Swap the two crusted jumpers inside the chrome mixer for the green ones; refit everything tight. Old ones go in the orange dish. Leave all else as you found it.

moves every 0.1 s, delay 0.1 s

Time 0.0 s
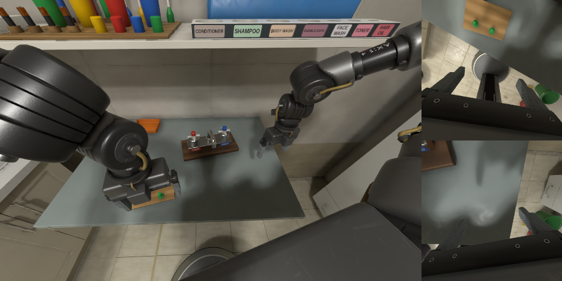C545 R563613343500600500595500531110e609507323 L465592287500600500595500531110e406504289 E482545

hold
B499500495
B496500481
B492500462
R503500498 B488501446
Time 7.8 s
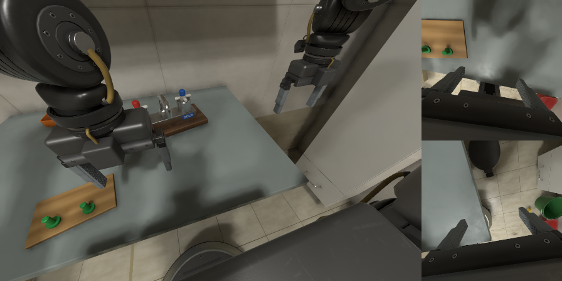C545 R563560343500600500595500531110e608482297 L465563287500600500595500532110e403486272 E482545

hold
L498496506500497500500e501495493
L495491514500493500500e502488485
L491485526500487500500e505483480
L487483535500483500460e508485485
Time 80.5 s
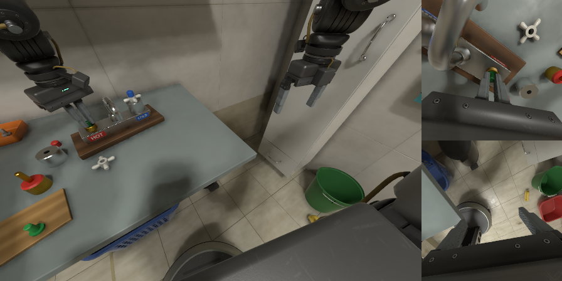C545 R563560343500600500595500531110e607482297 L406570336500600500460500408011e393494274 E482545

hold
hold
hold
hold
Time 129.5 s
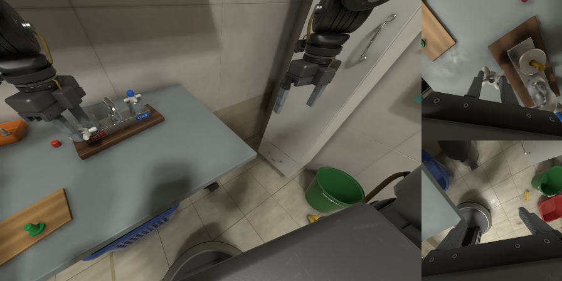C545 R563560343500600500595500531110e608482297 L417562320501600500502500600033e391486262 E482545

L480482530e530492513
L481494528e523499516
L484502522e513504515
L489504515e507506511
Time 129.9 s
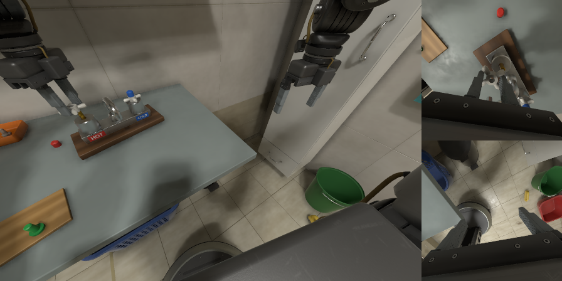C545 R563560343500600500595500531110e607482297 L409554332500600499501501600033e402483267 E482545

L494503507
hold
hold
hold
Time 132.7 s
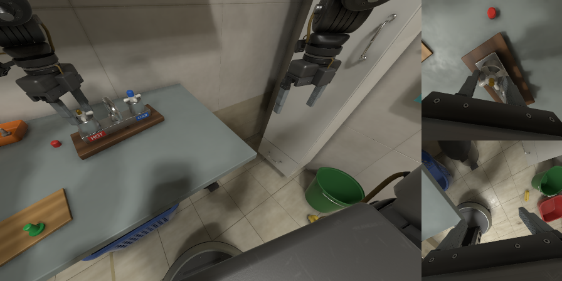C545 R563560343500600500595500531110e608482297 L406564336500600500500500600052e399488272 E482545

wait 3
L500490499
L499482499
L494480498
L487487497
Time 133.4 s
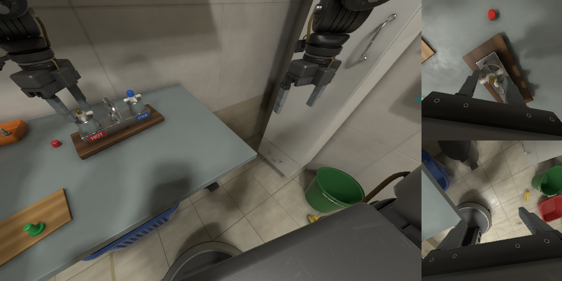C545 R563560343500600500595500531110e608482297 L406560336500600500500500600052e401486271 E482545

L475498495
L465509493500500499488
L459523492
L458533492
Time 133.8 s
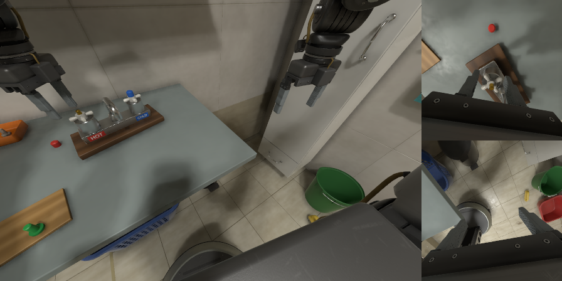C545 R563560343500600500595500531110e607482297 L397558334500600500500500600052e398486269 E482545

L460539492
L462540492e465526497
L470535493
L479529495
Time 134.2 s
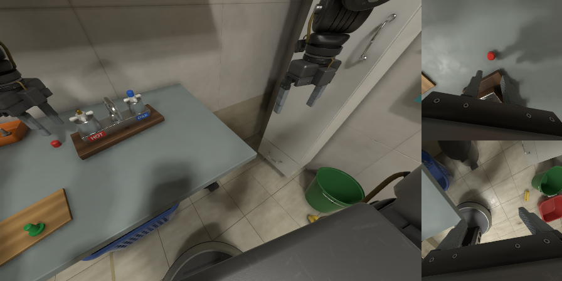C545 R563560343500600500595500531110e608482297 L380573331501600500500500600040e385494267 E482545

L490516498
hold
hold
hold
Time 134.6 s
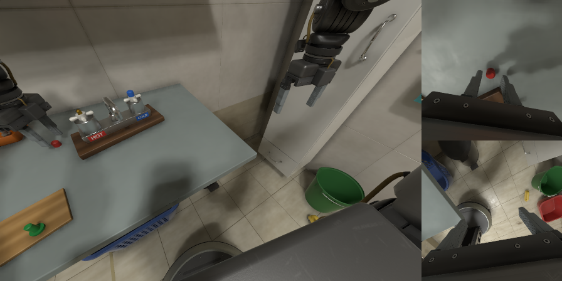C545 R563560343500600500595500531110e608482297 L375581330501600500500500600040e380499267 E482545

L500500500
L500503500
L500507499
L499510498e491509500
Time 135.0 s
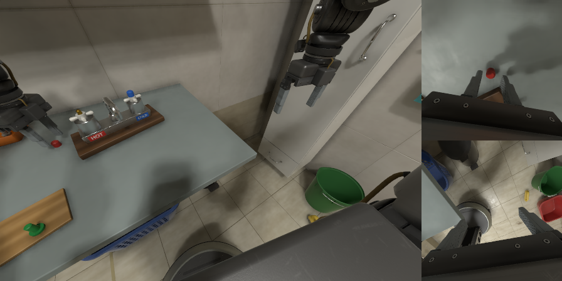C545 R563560343500600500595500531110e608482297 L375581330501600500500500600040e380499267 E482545

L499511499e490511499
L499509499e492510500
L500506500
L500502499500500501500
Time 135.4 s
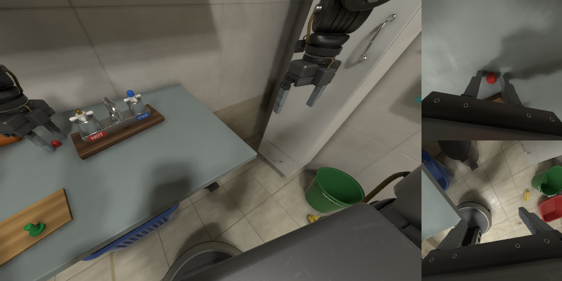C545 R563560343500600500595500531110e608482297 L375585329501600500500500600040e377503267 E482545

hold
hold
hold
L500500500500500500460
hold
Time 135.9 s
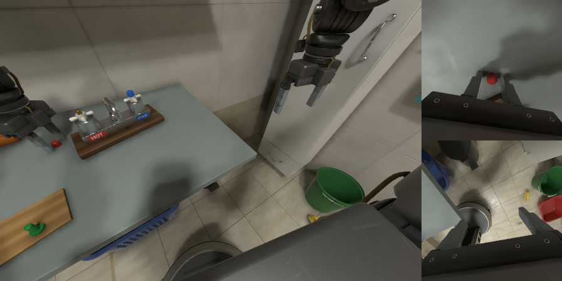C545 R563560343500600500595500531110e608482297 L375586329500600500500500600040e376503267 E482545

hold
hold
hold
hold
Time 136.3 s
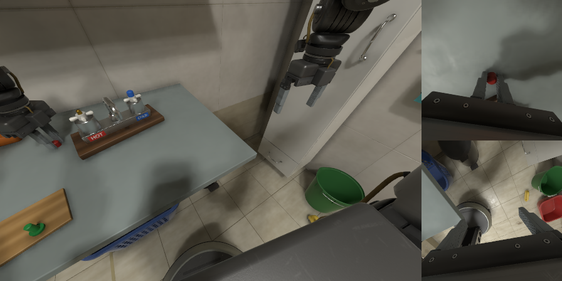C545 R563560343500600500595500531110e608482297 L375586329500600500500500600020e376503267 E482545

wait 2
L505488501
L511476503
L521464505
L528459506
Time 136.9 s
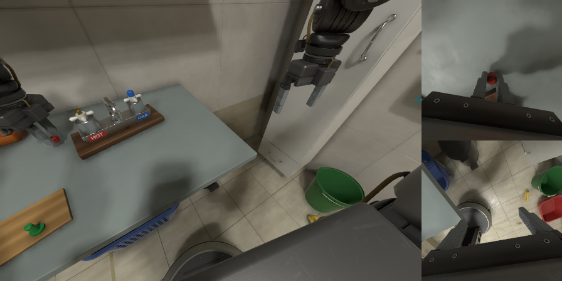C545 R563560343500600500595500531110e608482297 L377580330500600500500500600020e378501267 E482545

L532456507
L532457507e535473502
L533461507e537474502
L533467507
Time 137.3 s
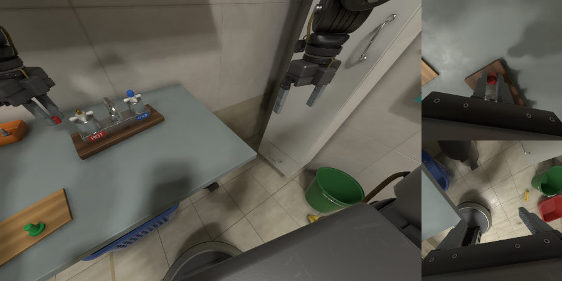C545 R563560343500600500595500531110e608482297 L392560333500600500500500600020e394489268 E482545

L532478507
L529488507e523490503
L523497505e515494501
L516502503
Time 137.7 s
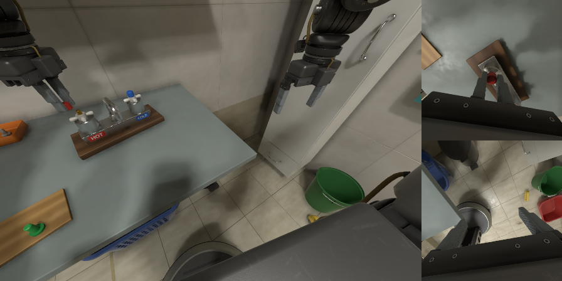C545 R563560343500600500595500531110e607482297 L404554335499600500500500600020e404484270 E482545

L509502502
hold
hold
hold
hold
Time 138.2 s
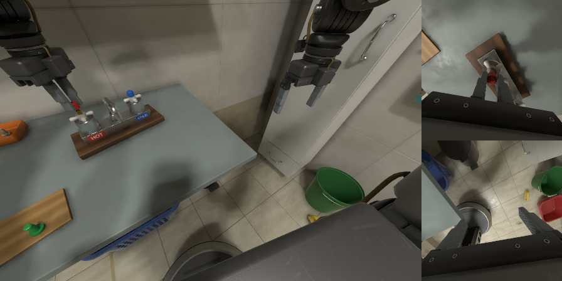C545 R563560343500600500595500531110e608482297 L406555336500600500500500600020e404484271 E482545

L499502499
L499503499
L500505500
L500505500
L500506500
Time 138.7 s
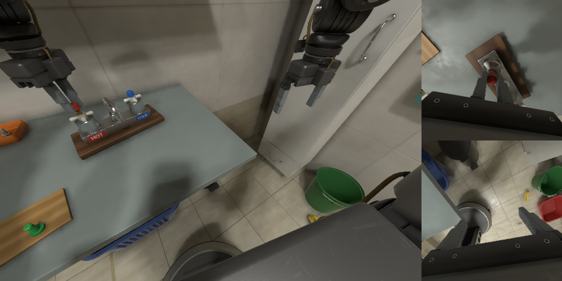C545 R563560343500600500595500531110e608482297 L406556336500600500500500600020e403485270 E482545

L500505500
L500505500
L500505500
L500506500
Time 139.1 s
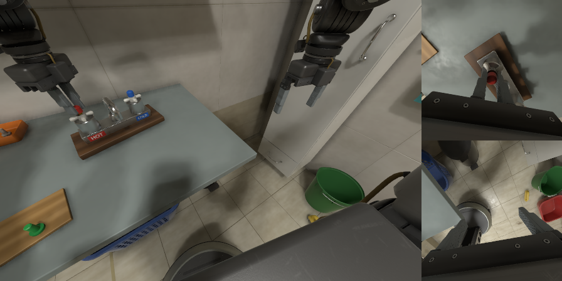C545 R563560343500600500595500531110e608482297 L406558336500600500500500600020e402486271 E482545

L500506500
L500507500
L500509500
L500511500
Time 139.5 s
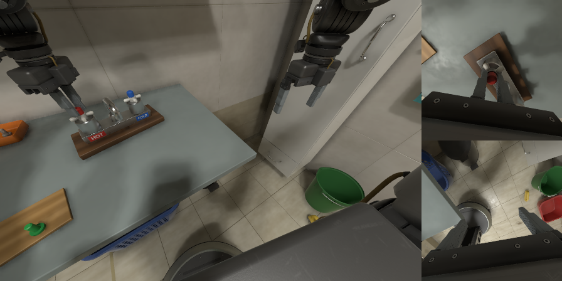C545 R563560343500600500595500531110e607482297 L406559336499600501500499600020e401486271 E482545

L500513500
L499500501500500500500
L499500500
hold
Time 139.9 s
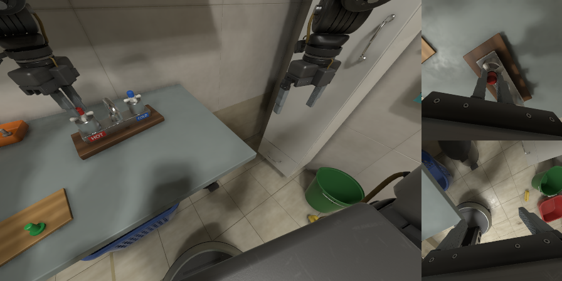C545 R563560343500600500595500531110e607482297 L406559336499600501500499600020e400487271 E482545

L500500500500500500500
hold
hold
L500499500
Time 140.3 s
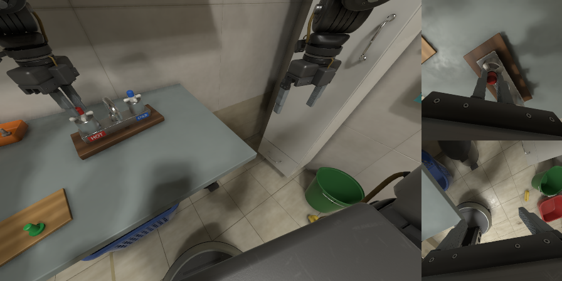C545 R563560343500600500595500531110e608482297 L406559336500600500500500600020e401486271 E482545

L500498499
hold
hold
hold
L500499499
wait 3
L500499499500500500520
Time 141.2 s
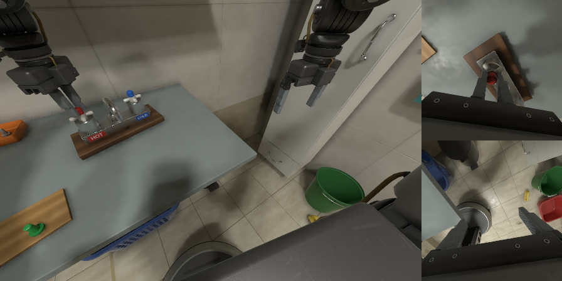C545 R563560343500600500595500531110e608482297 L406559336500600500500500600020e401486270 E482545

hold
hold
hold
hold
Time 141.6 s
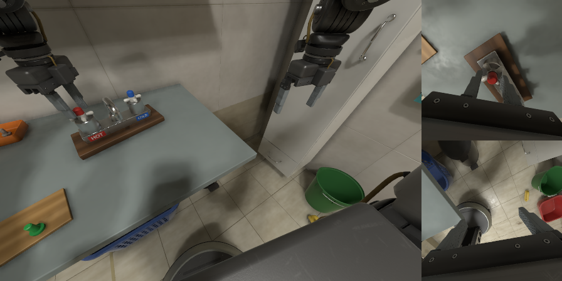C545 R563560343500600500595500531110e608482297 L406559336500600500500500600040e401486271 E482545

hold
L493497497
L484495494
L470497489
L460502484
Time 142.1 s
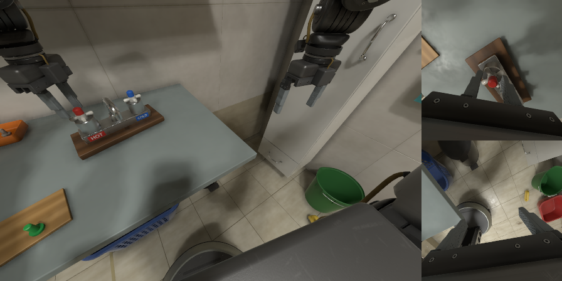C545 R563560343500600500595500531110e607482297 L402558334500600500500500600040e400486269 E482545

L454506482
L455507483500501499500
L465507486
L477507491
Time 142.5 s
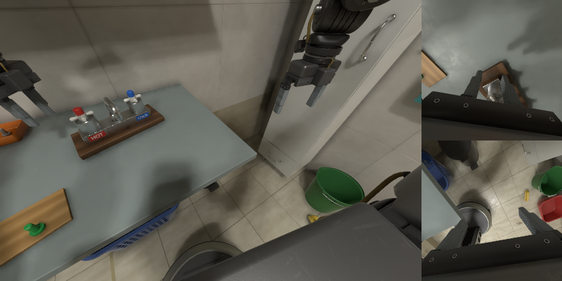C545 R563560343500600500595500531110e608482297 L383560327501600500501500600040e389487262 E482545

L489504495
hold
L500500500
hold
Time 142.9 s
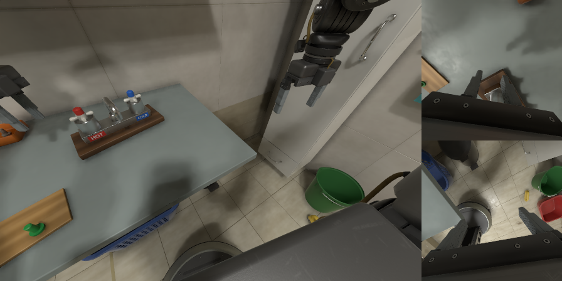C545 R563560343500600500595500531110e608482297 L380561326501600500501500600040e387488261 E482545

hold
B503500495
B510500481
B519499463
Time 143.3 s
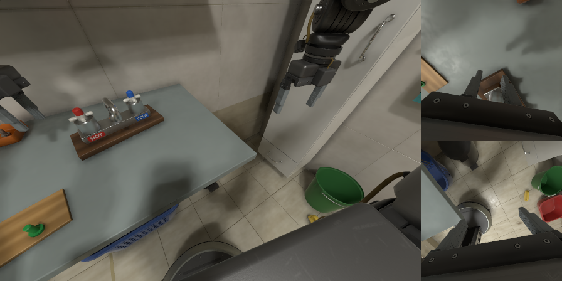C545 R563560343500600500595500531110e607482297 L380561326501600500501500600040e388488260 E482545

R501502502 L501501503 B524499453
R502502502 L502501504 B522499459
B514500475
hold
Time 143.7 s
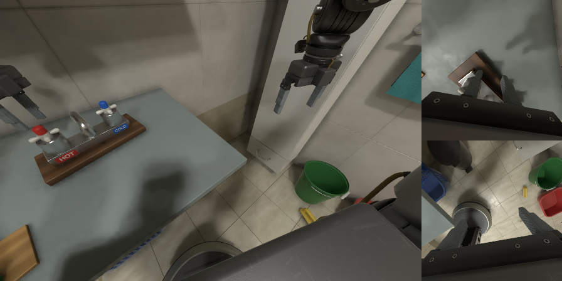C546 R563561343500600499595500531110e607482296 L380562326501600500501500600040e387488258 E482545

R498498497 L498498495
hold
hold
hold
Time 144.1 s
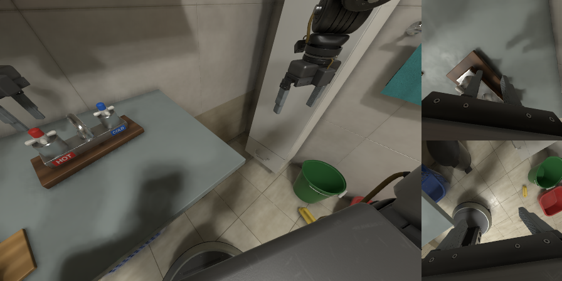C545 R563560343500600500595500531110e608482297 L380561326501600500501500600040e388488261 E482545

hold
R500499499
hold
hold
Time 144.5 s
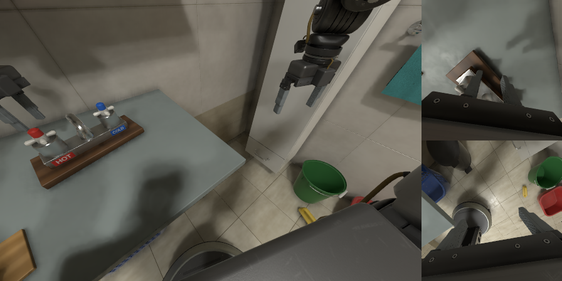C545 R563560343500600500595500531110e608482297 L380561326501600500501500600040e388488261 E482545

hold
E509497
E533489
E567478
E601467
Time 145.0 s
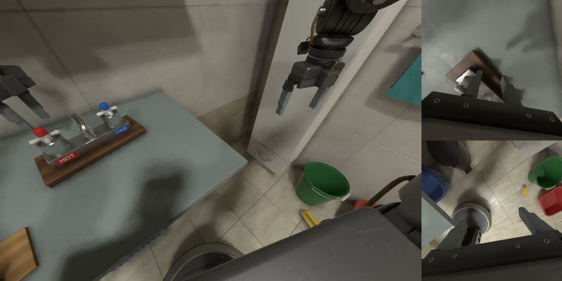C545 R567560341500600500596500528110e610482293 L383562330501600500504500600040e389488265 E484545

E624459
E632457
E623460
E599468
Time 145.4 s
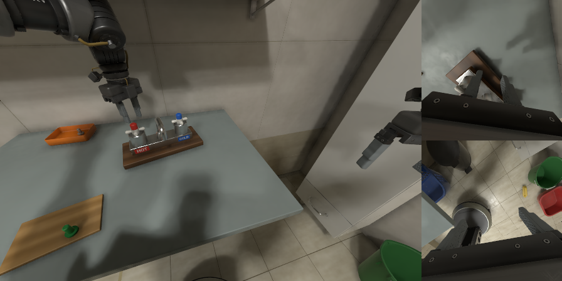C536 R609563299500600500598500482110e626485237 L440565371501600500548500588040e416491310 E510536

E563479
hold
hold
hold
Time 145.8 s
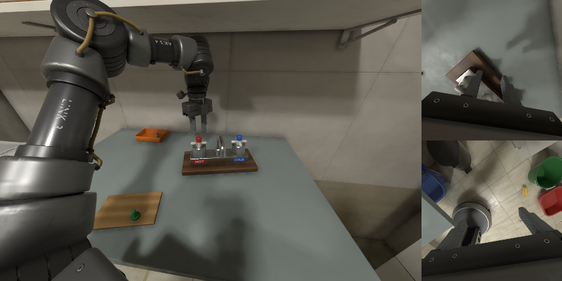C530 R626566258500600500587500450110e621487194 L490567382501600500575500567040e448493333 E530530

hold
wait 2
L507498502
L517495505500499500500
L531493508500498500500
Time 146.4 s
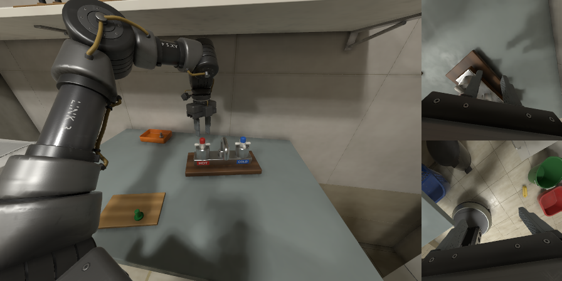C529 R627566256500600500586500449110e621488192 L493567383501600500576500566040e450493334 E531529

L542492508500497500500
L549491502500496501500
L550490493500496501500
L546490481501496500500
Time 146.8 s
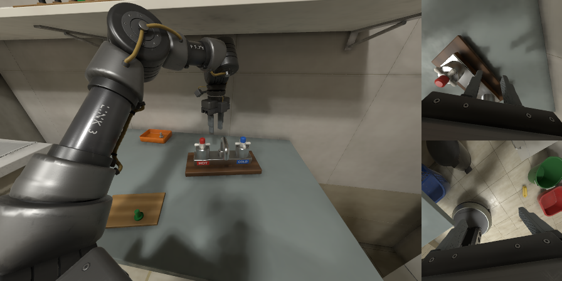C529 R626566256500600500586500449110e621488192 L509564385500600499573500569040e469496333 E531529

L540491472501496500500e521494484
L532493464500496500500e508488483
L526495460500496500500
L518497467
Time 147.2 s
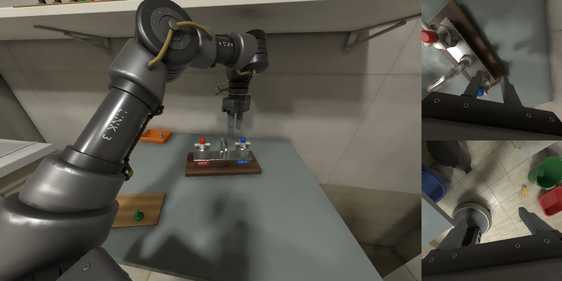C529 R626566256500600500586500449110e621488192 L527560373499600500568500573040e480493325 E531529

L510499477500498499500
L504500489
hold
hold
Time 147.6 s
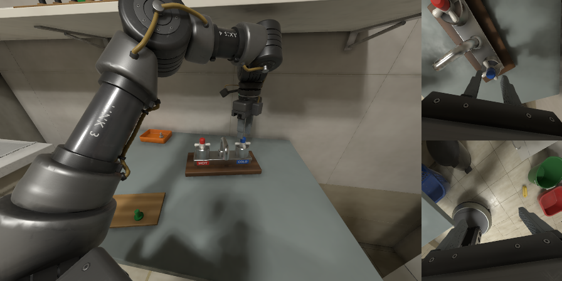C529 R626566256500600500586500449110e621488192 L531560365500600501566500575040e478492325 E531529

hold
L499505499
L499509499
L499512500
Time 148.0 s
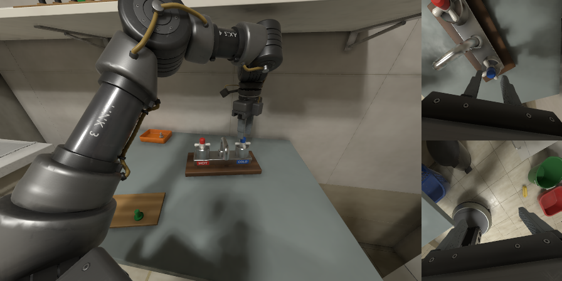C529 R626566256500600500586500449110e621488192 L531560364500600500566500575040e478492325 E531529

L499511501
L500507500
L500504500
hold
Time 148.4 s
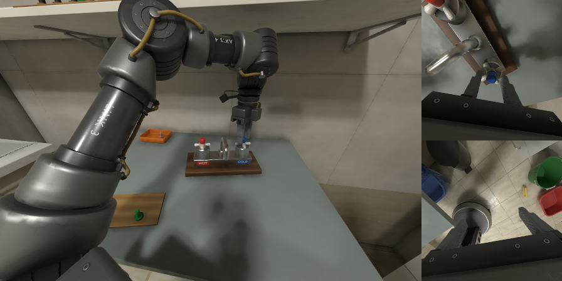C529 R626566256500600500586500449110e621488192 L531565364500600500567500575040e476493328 E531529

hold
L499500500500500501460
hold
hold
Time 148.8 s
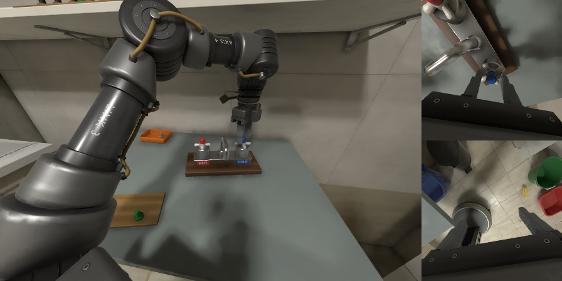C529 R626566256500600500586500449110e621488192 L531565364500600500567500575037e476494328 E531529

hold
hold
hold
L500490500
L500482500
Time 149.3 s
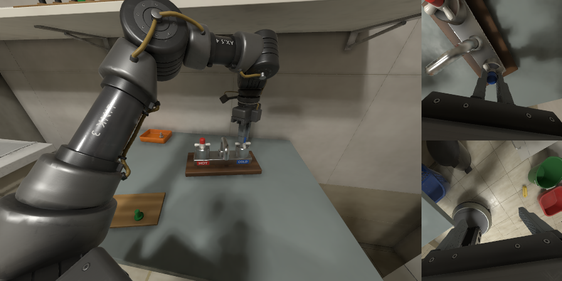C529 R626566256500600500586500449110e621488192 L531565364499600500567500575020e477494328 E531529

L500481499500500499500
hold
hold
L500501501
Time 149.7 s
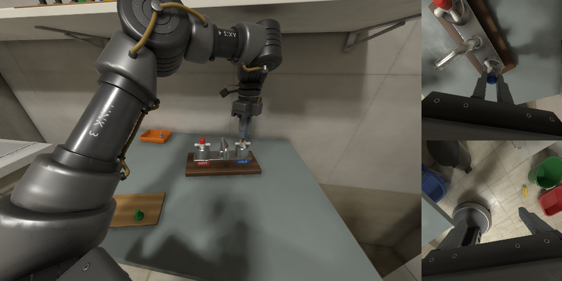C529 R626566256500600500586500449110e621488192 L531560364500600500566500575020e478492325 E531529

hold
L502500496
L506501491
L513504482
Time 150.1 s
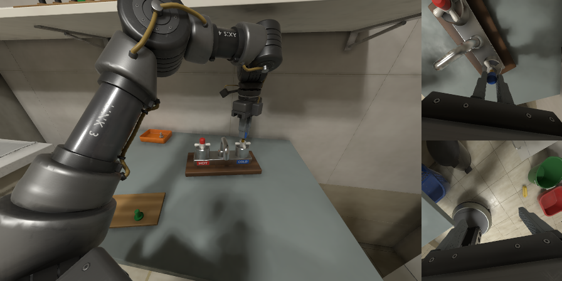C529 R626566256500600500586500449110e621488192 L531560364500600500567500575020e478492325 E531529

L521509471
L526516463
L528522460
L528527460
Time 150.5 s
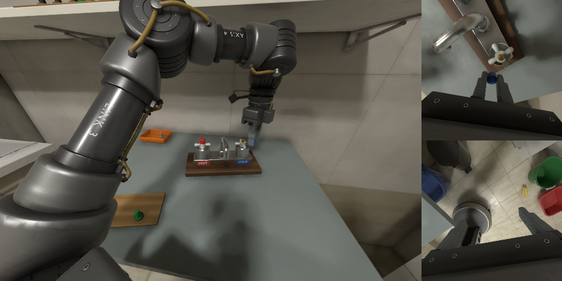C529 R626566256500600500586500449110e621488192 L538564354500600500567500575020e480492325 E531529

L528531460
L528532460
L527532460
L523532465
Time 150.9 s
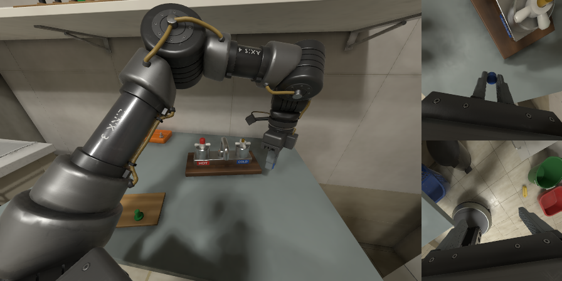C529 R626566256500600500586500449110e621488192 L550576337500600500567500575020e487498326 E531529

L517529475
L510526486499500500500
L504520495
L501515499
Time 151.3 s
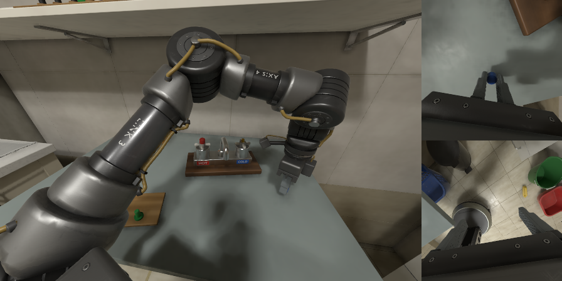C529 R626566256500600500586500449110e621488192 L557588326500600500567500575020e495504327 E531529

L500508500
L500503500500500500520
hold
hold
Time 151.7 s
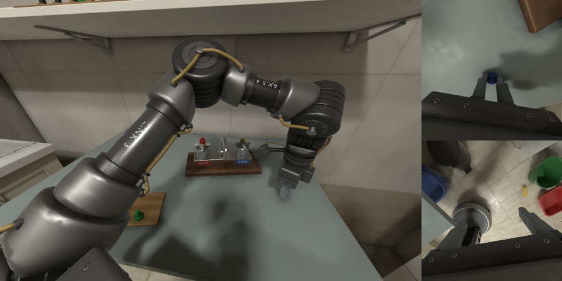C529 R627566256500600500586500449110e621488192 L558592326500600500567500575020e496507328 E531529

hold
hold
hold
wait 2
L495490506
